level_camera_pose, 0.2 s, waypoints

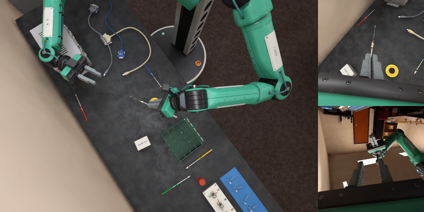R -262 700 225, 90 2 -43, 42 24 88, 32. L -34 724 121, -75 66 4, 38 38 85, 3. Camera 951, 0 99 16, 100 0 0
R434675306590502457542524588032 L492681280425566504538538585003

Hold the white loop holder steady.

R436677305590501457543508590032 L492681280425566504538538585000
